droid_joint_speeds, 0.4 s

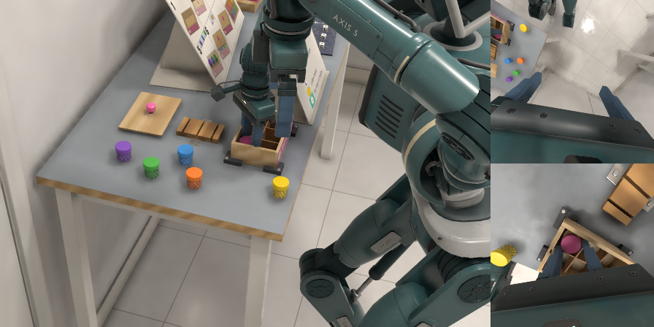R joints 99 53 -118 127 -98 70 49, 350 -198 50, 1 0 -100, 43 -90 0, 37. L joints -20 138 56 97 140 -104 46, 352 223 440, 0 0 -100, 0 100 0, 110. Torso joints 363. Base. Camera 470 1058 1024, -7 -77 -64, -100 4 5

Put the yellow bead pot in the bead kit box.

[0.14, -0.16, 0.21, 0.16, 0.24, 0.18, 0.48, 0.66, 0.00, 0.00, 0.00, 0.00, 0.00, 0.00, 0.00, 0.00, 0.000, 0.000, 0.000, 0.000]
